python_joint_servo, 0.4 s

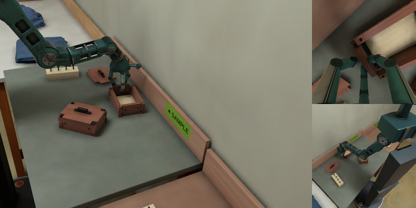R joints -30 20 75 11 -57 159, 492 253 46, 3 -4 -100, -67 -74 1, 18, tips 0 -17 151, 16 9 152, -14 8 151. Torso joints 811. Base. Camera 560 -1072 860, 7 82 -56, 100 -4 7
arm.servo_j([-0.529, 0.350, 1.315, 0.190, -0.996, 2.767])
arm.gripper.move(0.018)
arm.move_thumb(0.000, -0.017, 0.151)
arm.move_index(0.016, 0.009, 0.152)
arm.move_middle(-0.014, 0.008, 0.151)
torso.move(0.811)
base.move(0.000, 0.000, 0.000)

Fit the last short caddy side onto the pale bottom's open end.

arm.servo_j([-0.529, 0.350, 1.316, 0.191, -0.997, 2.766])
arm.gripper.move(0.033)
arm.move_thumb(0.000, -0.024, 0.152)
arm.move_index(0.021, 0.013, 0.152)
arm.move_middle(-0.021, 0.012, 0.152)
